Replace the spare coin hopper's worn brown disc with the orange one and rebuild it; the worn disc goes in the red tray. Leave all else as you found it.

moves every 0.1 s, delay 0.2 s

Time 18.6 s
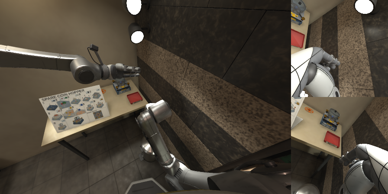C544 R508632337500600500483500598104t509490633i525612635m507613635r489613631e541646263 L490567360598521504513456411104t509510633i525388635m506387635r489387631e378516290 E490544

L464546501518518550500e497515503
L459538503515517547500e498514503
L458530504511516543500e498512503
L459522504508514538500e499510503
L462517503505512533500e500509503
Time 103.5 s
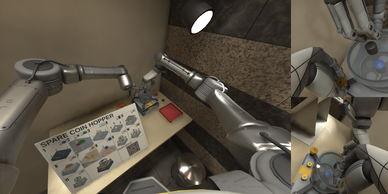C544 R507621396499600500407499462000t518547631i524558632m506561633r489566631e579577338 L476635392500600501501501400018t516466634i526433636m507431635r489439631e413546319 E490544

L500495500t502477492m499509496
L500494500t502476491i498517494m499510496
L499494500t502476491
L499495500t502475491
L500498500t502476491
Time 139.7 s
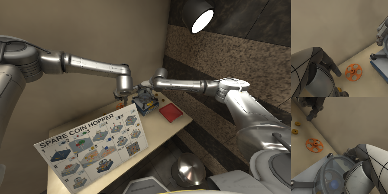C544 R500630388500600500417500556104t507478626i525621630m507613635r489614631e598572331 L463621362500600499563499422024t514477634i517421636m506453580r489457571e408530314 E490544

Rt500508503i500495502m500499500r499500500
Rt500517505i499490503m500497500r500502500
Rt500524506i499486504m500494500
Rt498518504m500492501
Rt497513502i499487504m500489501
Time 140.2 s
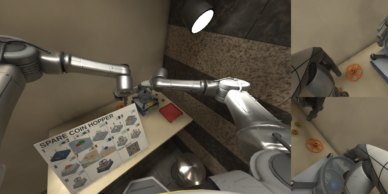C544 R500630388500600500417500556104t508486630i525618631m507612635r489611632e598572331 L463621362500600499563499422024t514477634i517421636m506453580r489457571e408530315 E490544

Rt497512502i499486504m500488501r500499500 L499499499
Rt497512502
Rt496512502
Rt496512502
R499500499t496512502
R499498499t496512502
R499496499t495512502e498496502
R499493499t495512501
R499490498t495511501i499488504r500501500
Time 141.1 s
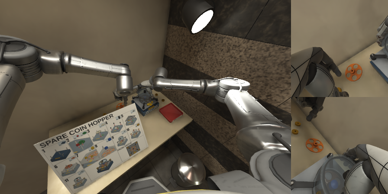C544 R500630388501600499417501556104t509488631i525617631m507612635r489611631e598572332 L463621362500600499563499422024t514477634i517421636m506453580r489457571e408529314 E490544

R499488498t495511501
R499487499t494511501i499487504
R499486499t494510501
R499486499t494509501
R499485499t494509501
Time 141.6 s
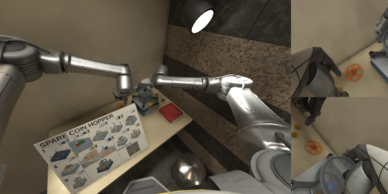C544 R500624387500600500417500556104t509489631i526618631m507612635r489612631e599568332 L463621362500600499563499422024t514477634i517421636m506453580r489457571e408529314 E490544

R503488504t494510501 L505500502501502500500
R510494514t493510501 L514502508501506500500
R519499527t493509501 L526505517500510500500
R527500539t493509501 L536507525500513500500
R531500546t493509501m501488501 L542509529500516500500
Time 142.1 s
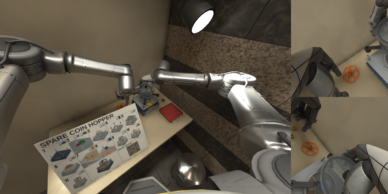C544 R503620392500600500417500556104t509489631i526618631m507612635r489612631e599565333 L468622365500600500558500419024t514477634i517421636m506453580r489457571e410530316 E490544

R533499548t493509501 L545509530501518500500
R532499547t493509500i498487504 L545509530501517499500
R531498546t493509500 L543508529501517499500
R526499539t492509500 L536506525501515499500
R519498529t492508501 L527505518501511499500
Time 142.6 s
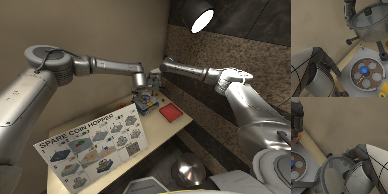C544 R519621416500600499417500556104t509489630i526617631m508612635r489612631e595563334 L490627380499600499533499406024t514477634i517421636m506453580r489457571e426537321 E490544

R511499516t492508501 L516503510501507499500
R504498505t492509501 L506500504
Rt493510501 L501498500
Rt493510501
Rt493510501
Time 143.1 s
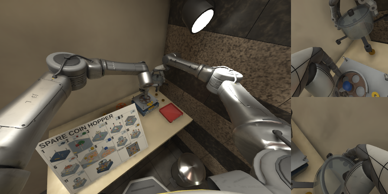C544 R526621428500600499417500556104t509488630i526616632m508611636r489612631e587563337 L500629388499600499519499402024t514477634i517421636m506453580r489457571e435543322 E490544

Rt493510501
Rt493510501
Rt493510501
Rt493510501
R499498498t493510501
Rt493510501
Rt493510501
Rt493510500 L499500498t500498500i500502500
Rt493510500 L498506499t500497500i500503500
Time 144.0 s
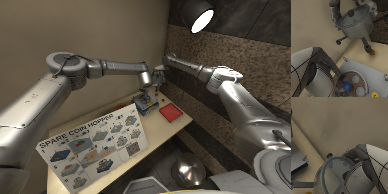C544 R526621428500600500417500556104t509488630i526616632m508611636r489612631e587563337 L500629388500600499519499402024t514477634i517421636m506453580r489457571e435543322 E490544

Rt493509500i499487503 L498513500t501488498i501512498m500500498r500500498
Rt493509501 L498515500t500499500i499502500m500500501r500500501
Rt493509501 L498513499t500492499i500509498m500500499r500500499
Rt493509501i499490503m499488501 L499507499t499505501i499495501m500500502r500500501
Rt493510501
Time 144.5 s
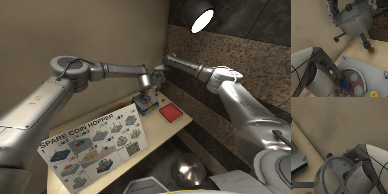C544 R526621428500600500417500556104t509488630i526614632m508611636r489612631e587563337 L500635388500600499519499402014t515471633i517428635m506454579r489457571e436546322 E490544

Rt493510501
Rt493510501
Rt493509501i499489503m500488501 L499499498t500498500i500502500
Rt493510501 Lt501495500i500506500
Rt493510501
Rt493510501 Lt501496500i500506500
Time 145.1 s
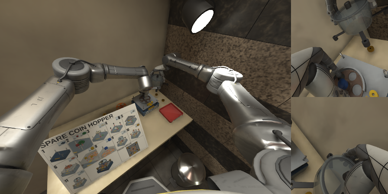C544 R526621428500600500417500556104t509488630i526615632m507611636r489612631e587563337 L500636388500600499519499402019t515474634i516425636m506453581r489457571e436547322 E490544

Rt493510501 Lt500497501i500506500
Rt493510501 Lt500497501i500506500
Rt493510501 Lt501496500i501506500
Rt493510501 Lt501492498i501508498m500499499
Rt493510501 Lt502476491i504524490m500500497r500500498
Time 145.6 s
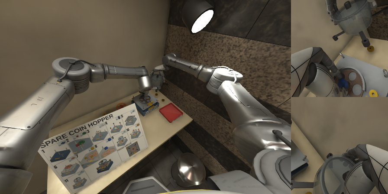C544 R526621428500600500417500556104t509488630i526615632m507611636r489612631e587563337 L500636388500600499519499402009t515469635i517433636m506454581r489457571e436547322 E490544

Rt493510501 Lt505461482i508537480m500500496r500500497
Rt493510501 Lt506457478i509541476r500500497
Rt493510501 Lt506457478m500500497r500500497
Rt493510501 Lt506457478m500500497r500500497
Rt493510501 Lt505458479i509541476m500500497r500500497
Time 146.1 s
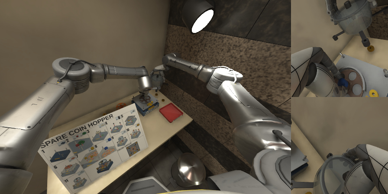C544 R526621428500600500417500556104t509488630i526615632m507611636r489612631e587563337 L500636388500600499519499402005t516466634i517436635m507453577r489456568e436547322 E490544

Rt493510501i499488503 Lt505458479m500500497r500500497
Rt493510501 Lt505458479m500500497r500499497
Rt493510501 L500496499t505458478m500500497r500499497
Rt493510501 L500495499t505458478m500500497r500499497
Rt493510501i499489503 L500494499t505458478m500500497r500499498
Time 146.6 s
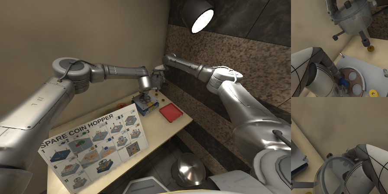C544 R526621428500600500417500556104t509488630i526614632m507611636r489612631e588563337 L500636388500600499519499402006t516466634i517436635m507453572r489456563e436547322 E490544

R499498497t493510501 L500493499t505458479m500500497
Rt493510501 L500492499t505458479m500499498r500498499
Rt493510501 L500491499t505458478m500499498
Rt493510501 L500489499t505457478
Rt493510501 L499493498t505458478
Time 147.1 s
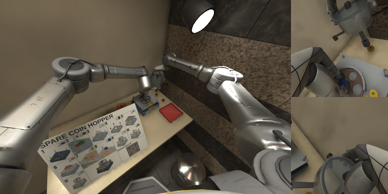C544 R526622427500600500417500556104t509488630i526614632m507611636r489612631e588563336 L500635388500600499519499402006t516466634i517436635m507452568r489454561e436547322 E490544

R499499499t493510501 L499496499t505459479
Rt493510501 L498496499t505459479
Rt493510501 L498494499t505459479i509542475
Rt493510501 L499493498t505459479
Rt493510501 L499492498t505459479
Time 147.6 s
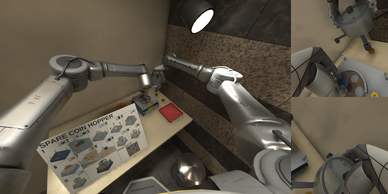C544 R526622428500600500417500556104t509488630i526614632m507611636r489612631e587563337 L500632388500600499519499402005t516465634i517435635m507452568r489453560e436545322 E490544

Rt493510501 L499493498t505459479
Rt493510501i498489503 Lt505459479
Rt493510501 Lt505459479
Rt494510501m500488501 Lt505459479
Rt494510501 Lt505459479
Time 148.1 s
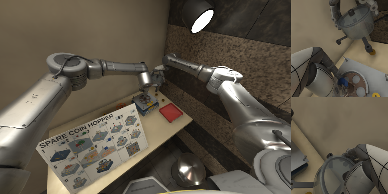C544 R526622428500600500417500556104t509488630i526615632m507611636r489612631e587563337 L500630388500600499519499402005t516465634i517435635m507452568r489453560e435543322 E490544

Rt493510501 L501498496t504462482i508539478
Rt493510501 L506498487501498500500t503467485i507535482
Rt493510501 L514499476501495500500t503470488i506531485
Rt493510501 L523500462500493500500t502473489i505529487
Rt493510501 L528503453499491500500t502474490i505527488
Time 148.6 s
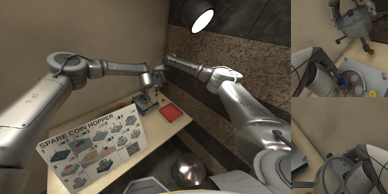C544 R526622428500600500417500556104t509488630i525615632m507611636r489612631e588563337 L502630385500600500521500402006t516465634i517436635m507452568r489453560e436543322 E490544

Rt493510501 L531511450500491500500t502475491i505526489
Rt493510501 L531521452500493500500t501477492i503525490
Rt493510501 L528533457499495501500t501477492i504524490
Rt493510501i500488504 L524541464499497501500t501477492i502523490
Rt493510501 L520543471500498500500t502478492
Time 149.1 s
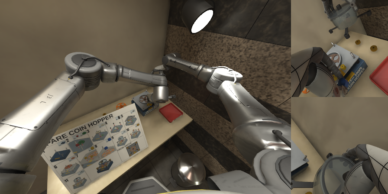C544 R526622428500600500417500556104t509488630i525615632m507611636r489612631e587563337 L517636363501600500534500406006t516466634i525437636m507452567r489453560e448543323 E490544

Rt493510501 L516539476t503479493
Rt493510501 L510529485t503478493i503522491
Rt493510501 L503520493
Rt494510501i498486503 L500510497
Rt494510501m500489501 L499503499
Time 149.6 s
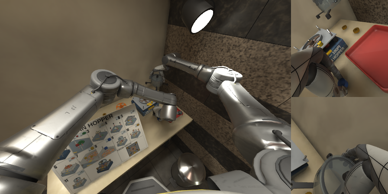C544 R526622428500600500417500556104t509488630i527616632m507611636r489612631e587563337 L526656351500600500537500407007t516467634i517436635m507452567r489453560e462558320 E490544

Rt494510501i498487503
Rt494510501 Lt503478493i502521492
Rt494510501 Lt503483495i502516494
Rt494510501 L499499499t501494499i501505499
Rt494510501 Lt500501500i501500500
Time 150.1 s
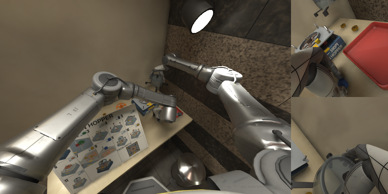C544 R526622428500600500417500556104t509488630i526614632m508611636r489612631e587563337 L526658351500600500537500407007t516467634i517436635m507452567r489453560e463560320 E490544

Rt494510501 Li501499500
Rt494510501 Li500499500
Rt494510501 Lt500500499i500499500
Rt494510501 Lt500502500i500497500
Rt494510501 Lt499506500i499491500m500501503r500501503
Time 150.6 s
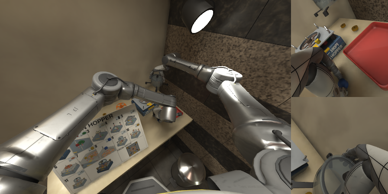C544 R526622428500600500417500556104t509488630i526614632m508611636r489612631e587563337 L526658351500600500537500407010t515469635i518435636m507452567r489453560e463560320 E490544

Rt494510501 Lt499509499i499486499m500501505r500501505
Rt494510501 Lt499506500i498485499m500501506r500501506
Rt494510501 Lt499502500m500500507r500501506
Rt494510501 Li499499500m500500507r500501505
Rt494510501 Li500504501m500500506r500502504
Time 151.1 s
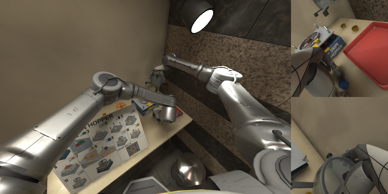C544 R526622428500600500417500556104t509488630i526614632m508611636r489612631e587563337 L526658351500600500537500407025t514477634i517420635m507453573r489454566e463560320 E490544

Rt494510501
Rt494510501 Lr500501502
Rt494510501
Rt494510501m499489500
Rt494510501 Li500502500
Rt494510501
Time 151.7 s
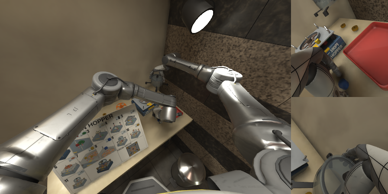C544 R526622428500600500417500556104t509488630i526614632m508611636r489612631e587563337 L526658351500600500537500407023t514477634i516422636m507453580r489457571e463560320 E490544

Rt494510501
Rt494510501 L499497499
Rt494510501m500489501 L497488501
Rt494510501 L494476505
Rt494510501 L488464515500502500500i500499500
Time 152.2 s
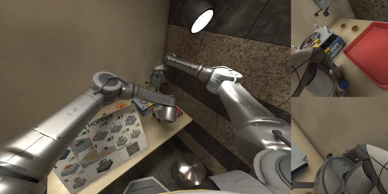C544 R526622428500600500417500556104t509488630i526614632m507611636r489612631e587563337 L526658351500600500537500407023t514477634i516423636m507453580r489457571e462559320 E490544

Rt494510501 L483458523500504500500
Rt494510501 L478455529500504500500
Rt494510501 L477456531500505500500
Rt494510501 L474462536500505500500
Rt494510501 L471471540500506500500
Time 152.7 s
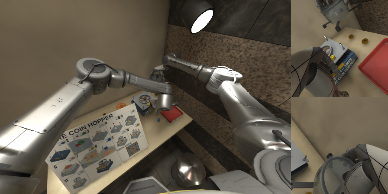C544 R526622428500600500417500556104t509488630i526614632m507611636r489612631e587563337 L519640360500600500533500405023t514477634i517422636m507453580r489457571e453546322 E490544

Rt494510501 L469486543500506500500
Rt494510501 L469500541500506499500
Rt494510501 L475506533500505499500
Rt494510501 L482506523501504500500
Rt494510501 L491503511
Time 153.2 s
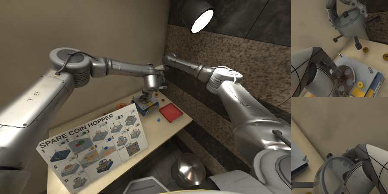C544 R526622428500600500417500556104t509488630i526614632m507611636r489612631e587563337 L505629381500600499522499403023t514477634i517422636m507453580r489457571e439540322 E490544

Rt494510501
Rt494510501
Rt494510501
Rt494510501 L499500498t501498500i500502500
Rt494510501 L499508499t500494499i500506499r500500499
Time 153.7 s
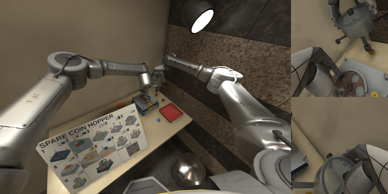C544 R526622428500600500417500556104t509488630i526614632m507611636r489612631e587563337 L500631388500600500519500402023t514476634i517422636m507453580r489457571e436543322 E490544

Rt494510501 L498516500t500498500i499502500r500500499
Rt494510501 L499518500r499500500
Rt494510501 L499515499i500499500r500500501
Rt494510501 L499509498
Rt494510501
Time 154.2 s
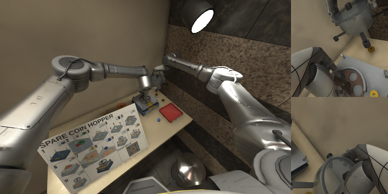C544 R526622428500600500417500556104t509488630i526614632m507611636r489612631e587563337 L500636389500600500519500402019t515474634i516425636m507453580r489457571e437546322 E490544

Rt494510501
Rt494510501
Rt494510501 Lt501497500i500501500
Rt494510501 Lt501494500i500504500
Rt494510501
Rt494510501 Lt501495500i500504500
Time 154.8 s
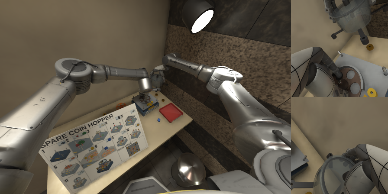C544 R526622428500600500417500556104t509488630i526614632m507611636r489612631e587563337 L500639388500600500519500402018t515473634i517425635m507453580r489457572e437548322 E490544

Rt494510501 Lt501496500i500504500
Rt494510501 Lt501496500i500504500
Rt494510501 Lt500500499i500505500
Rt494510501 Lt500501500i500505500
Rt494510501 Li500505500
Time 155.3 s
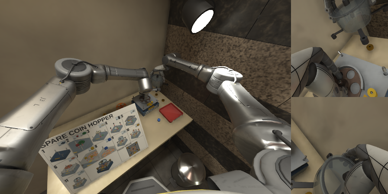C544 R526622428500600500417500556104t509488630i526614632m507611636r489612631e587563337 L500639388500600500519500402009t516467635i517431635m507453580r489457572e437548323 E490544

Rt494510501 Lt500494499i500503499r500500499
Rt494510501 Lt501486496i501509496m500500498r500500497
Rt494510501 Lt502478493i503516494m500500496
Rt494510501 Lt502479493i503518493r500500497
Rt494510501 Lt502480494m500500497r500500497
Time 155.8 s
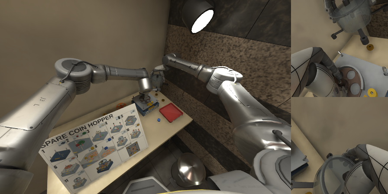C544 R526622428500600500417500556104t509488630i526614632m507611636r489612631e587563337 L500639388500600500519500402007t516466634i517434635m507453579r489456570e437548322 E490544

Rt494510501 Lt502481494m500500497r500500497
Rt494510501 Lt501481494m500500497r500500497
Rt494510501 Lt501481494m500500497r500500497
Rt494510501 Lt501481494m500500497r500499497
Rt494510501 L499497499t501481494m500500497r500499497
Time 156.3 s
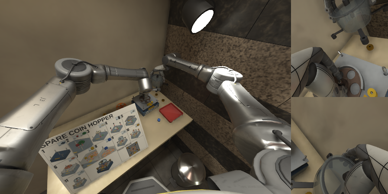C544 R526622428500600500417500556104t509488630i526614632m507611636r489612631e587563337 L500639388500600500519500402006t516466634i517435635m507453574r489456565e437548322 E490544

Rt494510501 L499494499t501481494m500500497r500499497
Rt494510501 L499491499t501481494m500500497r500499498
Rt494510501 L499490498t501481494m500499497
Rt494510501 L499488498t501480494r500498499
Rt494510501 L500486499t501480494
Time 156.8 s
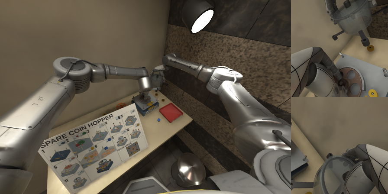C544 R526622428500600500417500556104t509488630i526614632m507611636r489612631e587563337 L500637388500600500519500402006t516466634i517435635m507452569r489455561e437547322 E490544

Rt494510501 L500486499t501481494
Rt494510501 L501487497t501480493
Rt494510501 L507491490500504499500t501481493
Rt494510501 L515495482500508500500t501481493
Rt494510501 L524498472500512500500t501481494e502502500
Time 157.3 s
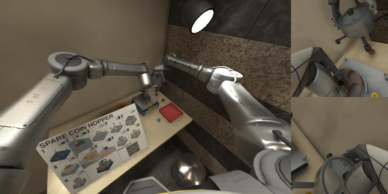C544 R526622428500600500417500556104t509488630i526614632m507611636r489612631e587563337 L501630387500600500517500401006t516465634i517435635m507451568r489453560e436542322 E490544

Rt494510501 L532499465500515500500t501481494e505502500
Rt494510501e494498502 L537501462500518500500t501481494e510501501
Rt494510501 L540502463500519500500t501481494
Rt494510501 L544506468499518500500t501481494
Rt494510501 L547510476499517499500t501481494
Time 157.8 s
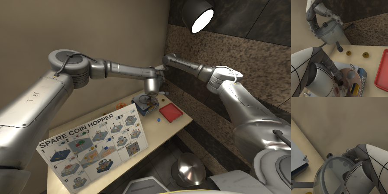C544 R526622428500600500417500556104t509488630i526614632m507611636r489612631e587563337 L516631373500600500492500400007t516466634i517435635m507451568r489453560e438541322 E490544

Rt494510501 L549515488500515499500t501481494
Rt494510501 L548519498500512499500t501481494
Rt494510501 L546521504500511500500t501481494
Rt494510501 L541520506500509499500t501481494
Rt494510501 L528519505501506499500t501481494e525534493
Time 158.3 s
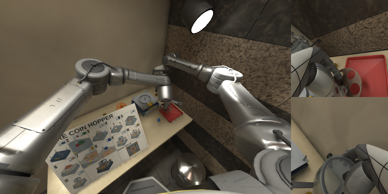C544 R526622428500600500417500556104t509488630i526614632m507611636r489612631e587563337 L541639365499600499466499406007t516466634i517435635m507451568r489453560e454548322 E490544

Rt494510501 L514517503501503499500t501481494e511532494
Rt494510501 L504510501t501481494e502522496
Rt494510501 L499503500501500499500t501481494e500509498
Rt494510501 Lt501481494
Rt494510501 Lt501481494
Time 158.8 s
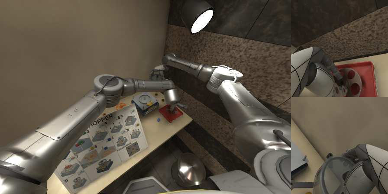C544 R526622428500600500417500556104t509488630i526614632m507611636r489612631e587563337 L552647368499600499458499409007t516466634i517435635m507451568r489453560e465562319 E490544

Rt494510501 L499500499t501481494
Rt494510501 L498510500t501481494e500517497
Rt494510501 L497520501t501481494e500529495
Rt494510501 L497522500t501481494e500531494
Rt494510501 L498517499t501481494e501526494
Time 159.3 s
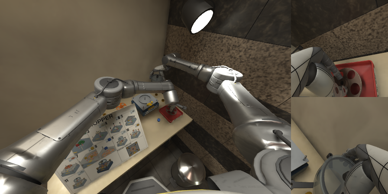C544 R526622428500600500417500556104t509488630i526614632m507611636r489612631e587563337 L552650368500600499458499409007t516466634i517435635m507451568r489453560e464564319 E490544

Rt494510501 L499509498t501481494e501517495
Rt494510501 Lt501481494
Rt494510501 Lt501481494
Rt494510501 Lt501481494
Rt494510501 L499499499t500481494
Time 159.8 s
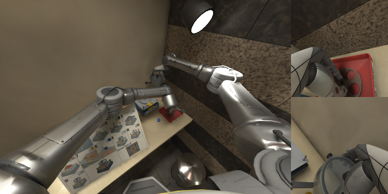C544 R526622428500600500417500556104t509488630i526614632m507611636r489612631e587563337 L552656368500600499458499409007t516466634i517435635m507451568r489453560e464574317 E490544

Rt494510501 Lt500481494e505494500
Rt494510501 Lt500481494e508486501
Rt494510501 Lt500481494e510483501
Rt494510501 Lt500481494e508487500
Rt494510501 Lt500481494
Rt494510501 Lt500481494
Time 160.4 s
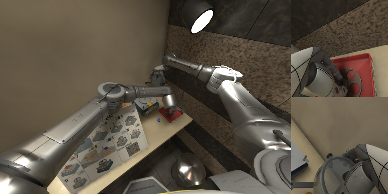C544 R526622428500600500417500556104t509488630i526614632m507611636r489612631e587563337 L552657369500600500458500409007t516466634i517435635m507451568r489453560e466569317 E490544

Rt494510501 Lt500481494
Rt494510501 Lt500480494
Rt494510501 Lt500480494
Rt494510501 Lt500489497i502510497
Rt494510501 Lt500499500i500501500
Rt494510501 Lt500501500i500499500e500508499
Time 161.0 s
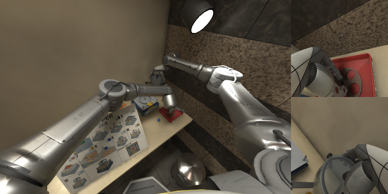C544 R526622428500600500417500556104t509488630i526614632m507611636r489612631e587563337 L552656369500600500458500409007t516466634i517435635m507451568r489453560e467567318 E490544

Rt494510501
Rt494510501 Lt500501499i500500499
Rt494510501 Li500499500
Rt494510501 Lt500504500i500496500
Rt494510501 Lt499509500i500491500m500501505r500502505
